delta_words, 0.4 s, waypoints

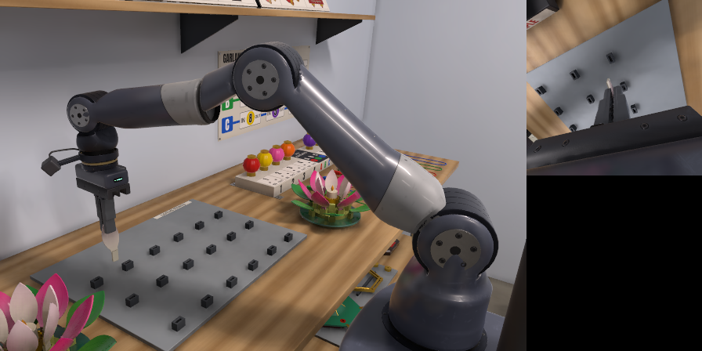R -289 397 773, 4 100 -4, -76 6 64, 3. Base. Camera 525, 1 34 94, 100 -4 0

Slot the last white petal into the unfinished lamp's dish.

R right 65 up 24 away 39 cw 30 close 3 B500500500
